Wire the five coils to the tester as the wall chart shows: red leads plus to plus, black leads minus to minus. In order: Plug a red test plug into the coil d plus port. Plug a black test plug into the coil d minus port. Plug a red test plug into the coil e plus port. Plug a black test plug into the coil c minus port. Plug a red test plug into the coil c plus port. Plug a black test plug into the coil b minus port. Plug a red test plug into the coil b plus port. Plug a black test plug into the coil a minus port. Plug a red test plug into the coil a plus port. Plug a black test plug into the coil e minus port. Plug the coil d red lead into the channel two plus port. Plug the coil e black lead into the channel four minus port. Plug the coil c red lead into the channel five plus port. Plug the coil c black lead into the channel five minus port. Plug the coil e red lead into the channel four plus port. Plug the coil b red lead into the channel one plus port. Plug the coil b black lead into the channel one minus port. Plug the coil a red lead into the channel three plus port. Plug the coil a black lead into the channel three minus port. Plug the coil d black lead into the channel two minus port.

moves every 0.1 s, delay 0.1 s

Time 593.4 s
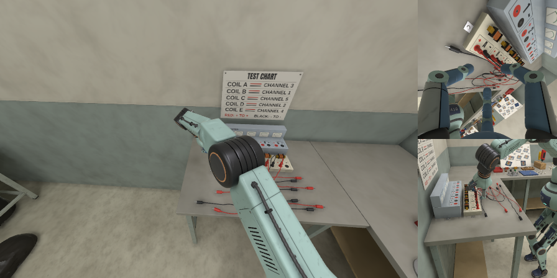C541 R510633380555584504583445506056t500464647i531518647m468518647e513564303

R509502489498505534500
R510502488498505534500
R510503488499504534500
R510505488500504534500
R511507488500505534500
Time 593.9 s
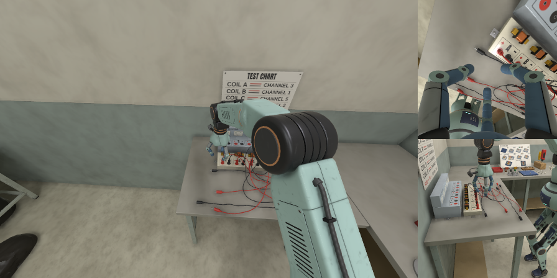C541 R513635373497600501600503500056t500464647i531518647m468518647e533543295

R511509487500505533500
R512511486501505533500
R512512486502507533500
R510514487503512530500
R508515489504519525500
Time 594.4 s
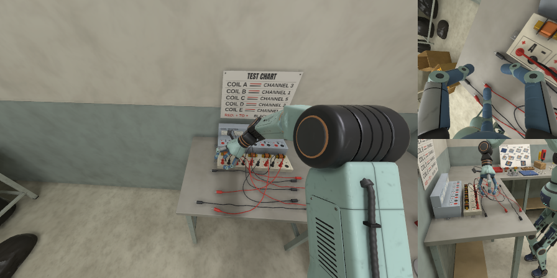C541 R516639367446584505583555493056t500464647i531518647m468518647e550537292

R505514492504526515500
R502513494502530507500
R499514497500530502500
R497519500499528500500
R494525503500519500500
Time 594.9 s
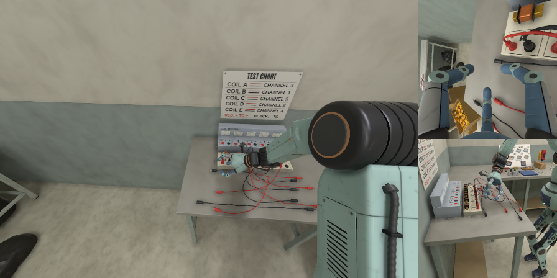C541 R517646365439567543555575462056t500464647i531518647m468518647e553534288

R491529506500508500500
R492525507
R493519506500501499500
R496510503
hold
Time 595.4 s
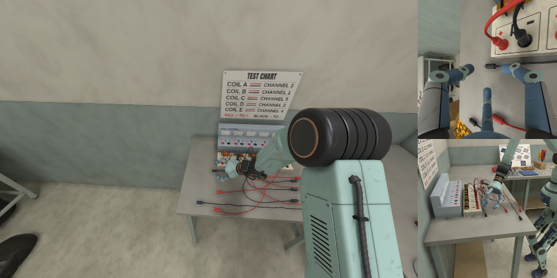C541 R514659367445567550550574455056t500464647i531518647m468518647e549540294

hold
hold
hold
R496504503
R492508506500500501500
R490510507
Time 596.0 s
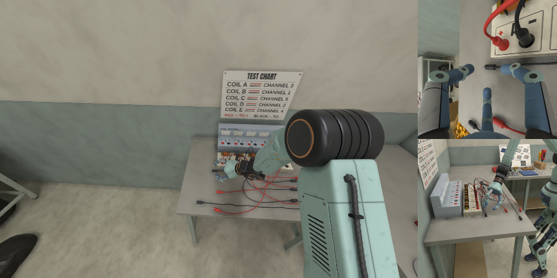C541 R513660369445567550550574455056t500464647i531518647m468518647e549541296

R490511506
R493510505
R496510503
R498509502
R498508501
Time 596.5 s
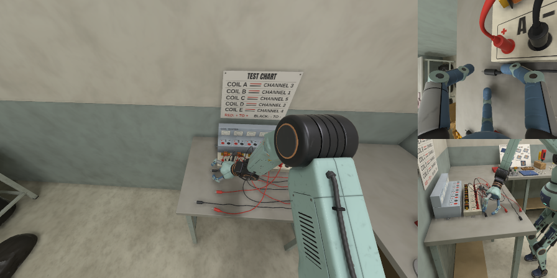C541 R509665371445567550549574455056t500464647i531518647m468518647e547546300

R499505501
hold
hold
R499502494i500502501m500502501
R498502487i500503501
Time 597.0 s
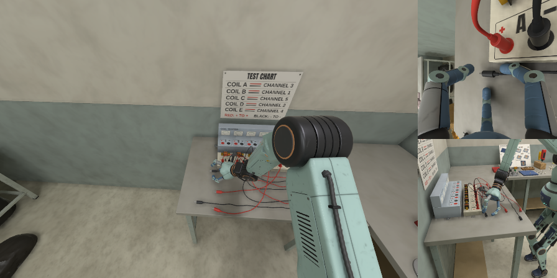C541 R509667372445567550549575455055t500464647i531516646m468516646e546548301

R498502483m500504501
R499501482i499505501
R499499484m498505500
R499495487i499506500m497505500
R500489493m497504500
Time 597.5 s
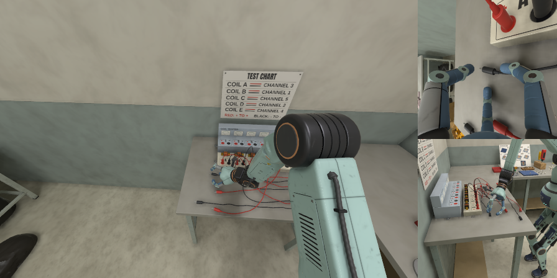C541 R508666363445566550549575455055t500464647i532517647m470518647e546545299

R500483497i500501500m499500500
R500482500i500498500m500498500
R500486500
R500492500i500498500
hold
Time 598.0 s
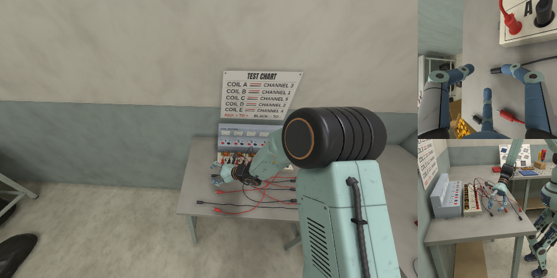C541 R508659362445567550549575455057t500464647i531519647m468519647e546539294

hold
hold
hold
R504492497t500512500i489493500m510494500
R508483494
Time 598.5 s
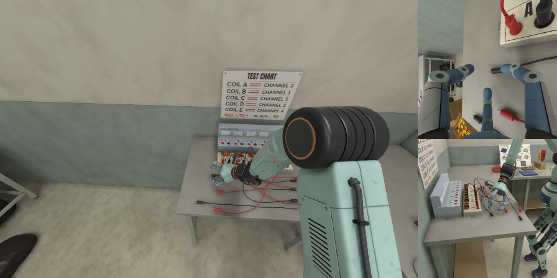C541 R508658362445567550549575455056t500465647i531518647m469518647e546539293

R510476491t500513500i489493500m510494500
R511472490t500511500i489494500m511494500
R511464491500499500500t500506500i494497500m509495500
R512459492500495499500t500505500i495497500m505497500
R516467492501485495500t500503499i496498498m502498499
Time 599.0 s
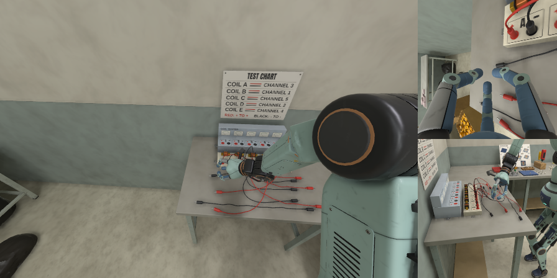C541 R513645358444566550549575456021t500482647i516509647m483510647e549529281

R522482493502475491500t500507497i491495495m507496496
R524493493502469490500t500501500i499500500m502499500
R524499493502467489500
R523502493502467489500
R522502493502467489500
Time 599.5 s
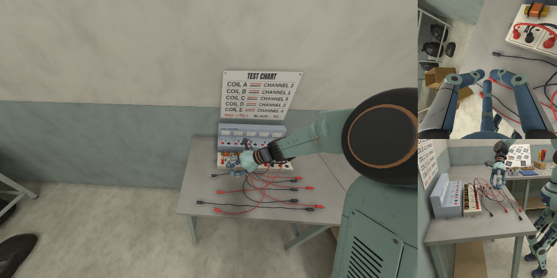C541 R525635351439576523576564490013t500485646i512508646m487507646e555525277

R522502493502466489500t500499500i501500500
R522501494502467489500
R522501493502467489500
R521501493502467489500
R521502492502467489500
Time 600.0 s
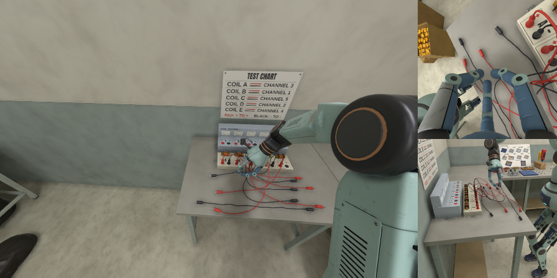C541 R538636346451587492578547541015t500484647i513508647m487508647e557530282

R521502492502467488500
R520501492503467488500
R519501492503467489500
R520502491502467489500
R520502491502467488500
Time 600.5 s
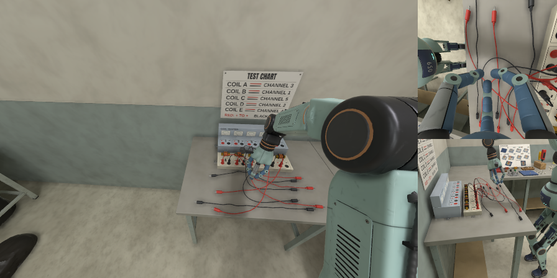C541 R549637342478595477552532579015t500484647i513508647m487508647e555531284

R520501491502467488500
R520502491502467489500
R521503490500467490500
R523504489498466490500
R525505488496466490500
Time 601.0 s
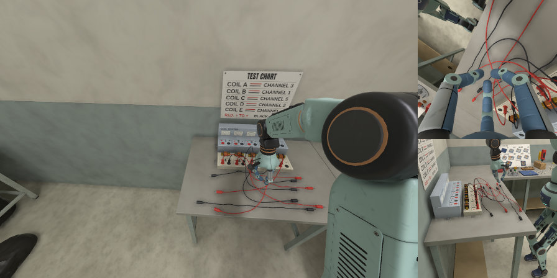C541 R563638336515596477497524597015t500484647i514508647m487508647e551528280

R527506488494467491500
R528508488491468492500
R529510487489468492500
R529510486489468492500
R530509486489468492500
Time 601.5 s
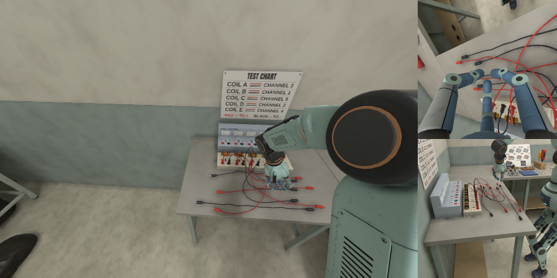C541 R579641330542589482447541575015t500484647i514508647m487508647e551526278

R530509486488468492500
R530510486488468492500
R530510486488468492500
R531511485489469492500
R530514486490471492500
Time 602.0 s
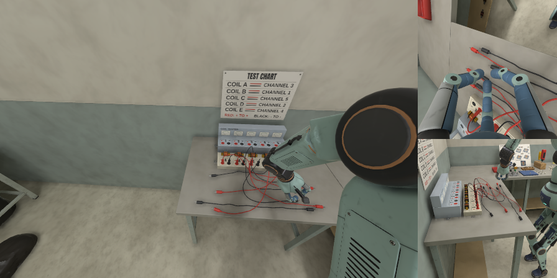C541 R596646323562579495425561524015t500484647i514508647m487508647e553525277

R528519487490474493500
R520526491494484496500
R514531495497493498500
R509528498
R505521499500499500500
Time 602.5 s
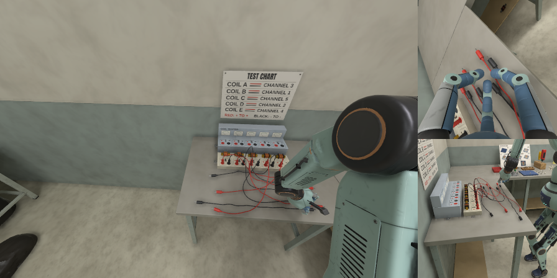C541 R608658319568573506427568493015t500484647i514508647m487508647e558530283

R503512499
hold
hold
hold
hold
R503505499500501500500
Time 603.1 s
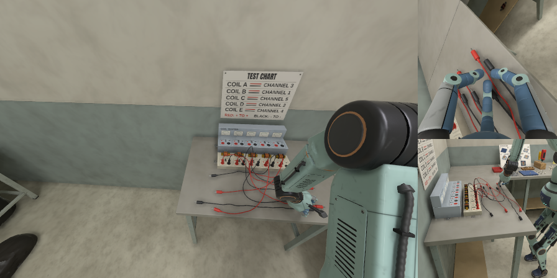C541 R610662319568573507427568493015t500484647i514508647m487508647e560534287

R506510499500502500500
R507512499
R506512499500501500500
R506510500
R505508500
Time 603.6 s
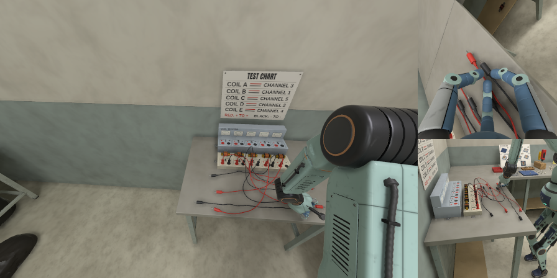C541 R612667318568573505427568495015t500484647i514508647m487508647e562538291

hold
hold
Rm499501500
hold
R500501500i491495498m509495498
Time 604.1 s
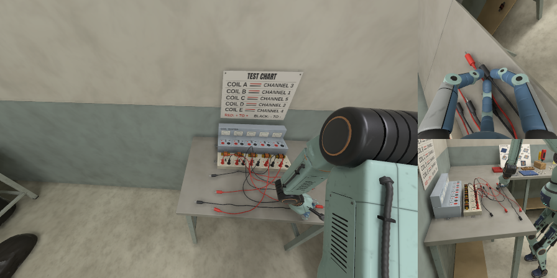C541 R613669318568573505427568495014t500484647i513507646m487507646e563539292

Ri484491490m516491490
Rm516492490
Ri488495491m517493489
Rm518497489
Ri488498493m518497489
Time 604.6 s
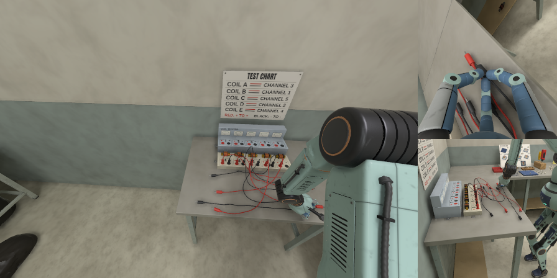C541 R613669318568573505427568495007t500483647i509501644m492501644e563540293

hold
hold
Rt500502499
hold
hold
Ri483495489m515494489
